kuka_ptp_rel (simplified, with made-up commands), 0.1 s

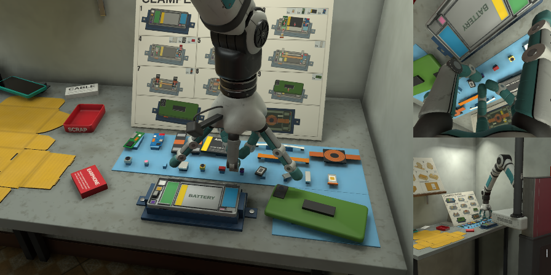R joints 9 40 99 1 40 -23, 606 -81 42, 0 1 -100, 97 23 0, 12, tips 0 -15 132, 110 -36 132, 8 11 132, -8 11 132, -109 -35 132. Torso joints 689. Base. Camera 81 -281 485, 74 37 -57, 42 -91 -4

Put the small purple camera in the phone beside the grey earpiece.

PTP_REL {A1 0.20, A2 0.60, A3 -0.59, A4 0.00, A5 -0.01, A6 -0.20}
GRIP(14.7)
SET_little({little_x -0.7, little_y 0.0, little_z -1.0})
